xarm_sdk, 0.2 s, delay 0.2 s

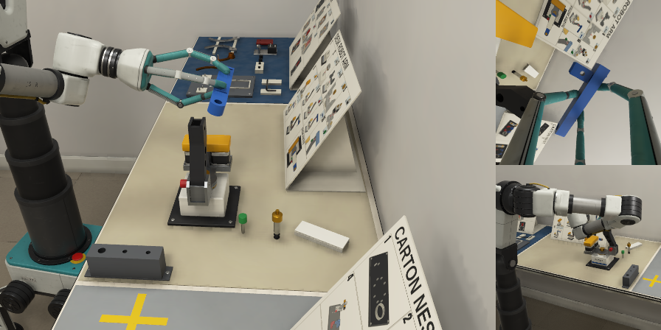R 609 -145 288, 96 15 -25, 24 3 97, 47, tips 0 -5 199, 34 26 200, -34 25 200. Base. Camera 865 -1002 686, -19 82 -55, 98 22 -1
arm.set_servo_cartesian([608.9, -145.4, 288.3, 104.3, -0.3, 98.7])
arm.set_gripper_position(226)
arm.move_thumb(0.0, -4.5, 199.1)
arm.move_index(33.6, 25.8, 200.1)
arm.move_middle(-33.6, 25.5, 199.8)
base.move(0.0, 0.0, 0.0)

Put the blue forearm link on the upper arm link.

arm.set_servo_cartesian([583.5, -227.5, 300.7, 87.9, 1.9, 99.1])
arm.set_gripper_position(208)
arm.move_thumb(0.0, 7.1, 194.7)
arm.move_index(32.6, 19.3, 199.8)
arm.move_middle(-32.6, 19.0, 199.6)
base.move(-0.1, -0.2, 0.0)
